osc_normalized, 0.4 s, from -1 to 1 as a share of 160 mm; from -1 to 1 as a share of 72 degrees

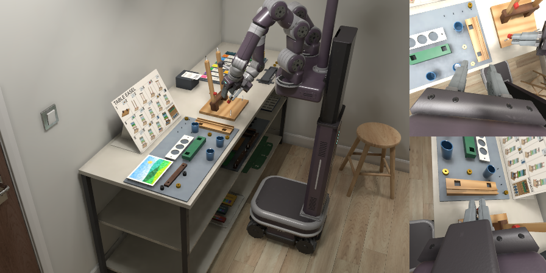R 367 146 958, 37 68 -63, 87 -1 50, 8. L 324 333 1086, 35 -26 -90, -47 -88 8, 40. Base. Camera -353 2124 2112, 34 -76 -56, -91 -41 0

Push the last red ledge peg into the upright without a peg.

[-0.046, -0.253, 0.076, -0.010, -0.264, 0.259, 1.00, 0.000, 0.000, 0.000, 0.000, 0.000, 0.000, 0.15, 0.000, 0.000, 0.000]
